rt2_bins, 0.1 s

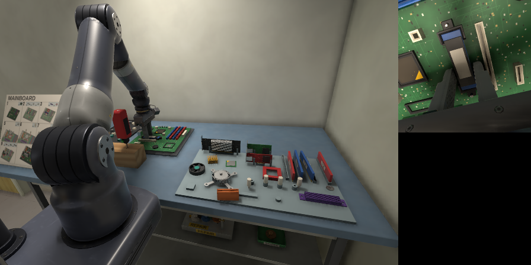R 554 163 35, 1 0 -100, -100 -2 -1, 27. Base. Camera -183 -334 424, 86 28 -42, 27 -96 -7

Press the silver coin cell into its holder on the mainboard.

0 128 128 130 128 128 128 192 128 128 128
